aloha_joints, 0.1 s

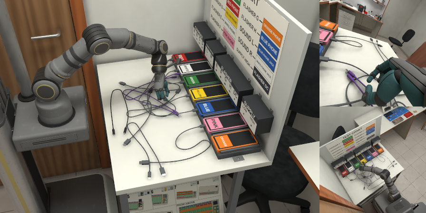R joints 8 45 30 85 125 -87 -9, 513 -14 854, 27 -19 -95, -58 -82 0, 5, tips 14 22 91, 17 42 100, 6 37 62. Torso joints 487. Base. Camera 253 -1092 1760, 16 74 -65, 97 -22 -1
[0.131, 0.788, 0.531, 1.482, 2.184, -1.520, -0.162, 0.06, 0.014, 0.022, 0.091, 0.017, 0.042, 0.100, 0.006, 0.037, 0.062, 0.487, 0.000, 0.000, 0.000]

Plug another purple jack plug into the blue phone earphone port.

[0.127, 0.804, 0.527, 1.484, 2.178, -1.509, -0.149, 0.07, 0.014, 0.023, 0.091, 0.017, 0.044, 0.102, 0.006, 0.037, 0.062, 0.487, 0.000, 0.000, 0.000]
